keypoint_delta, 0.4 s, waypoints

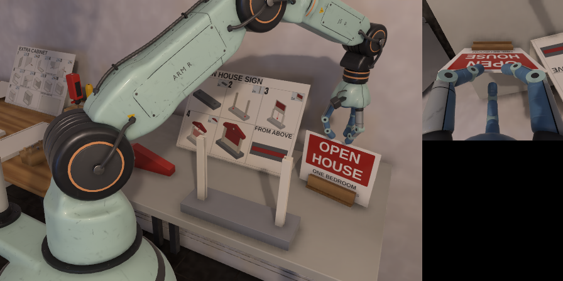R 352 401 807, -1 100 0, -28 0 96, 33, tips 0 -25 147, 22 13 147, -21 12 147. Base. Camera 595, 0 46 89, 100 0 0

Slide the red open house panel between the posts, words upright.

R500531500499499504501499495t500502500i498498500m502499500 B500500500
